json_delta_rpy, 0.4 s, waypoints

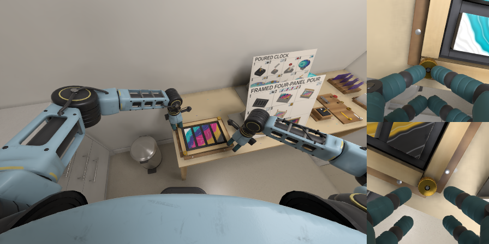R 365 -266 56, 0 0 -100, 63 -78 0, 33, tips 19 -25 131, 19 24 131, -19 25 131, -19 -25 131. L 483 43 46, 0 0 -100, -93 -38 0, 5, tips 18 11 130, 19 -10 129, -19 -8 127, -19 7 127. Base. Head 0 57. Camera 123 -1 648, 54 0 -84, 0 -100 0

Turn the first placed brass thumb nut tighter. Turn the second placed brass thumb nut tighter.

{"right": {"position": {"x": 3.7, "y": -12.7, "z": 68.2}, "rotation": {"roll": 0.0, "pitch": 0.1, "yaw": 0.0}, "grip": 0.30, "thumb": {"thumb_x": 0.0, "thumb_y": 0.2, "thumb_z": 0.0}, "index": {"index_x": 0.0, "index_y": 0.4, "index_z": 0.0}, "middle": {"middle_x": 0.0, "middle_y": 0.6, "middle_z": 0.0}, "ring": {"ring_x": 0.0, "ring_y": -0.6, "ring_z": 0.0}}, "left": {"position": {"x": -1.2, "y": 0.6, "z": 0.4}, "rotation": {"roll": 0.5, "pitch": 0.2, "yaw": 0.6}, "grip": 0.35, "thumb": {"thumb_x": 0.6, "thumb_y": 15.4, "thumb_z": 0.9}, "index": {"index_x": 0.0, "index_y": -19.4, "index_z": 1.6}, "middle": {"middle_x": 0.0, "middle_y": -19.8, "middle_z": 3.5}, "ring": {"ring_x": 0.0, "ring_y": 21.2, "ring_z": 3.8}}, "base": {"forward": -0.1, "left": 0.2, "turn_left": 0.0}, "head": {"pan": 0.1, "tilt": -0.1}}
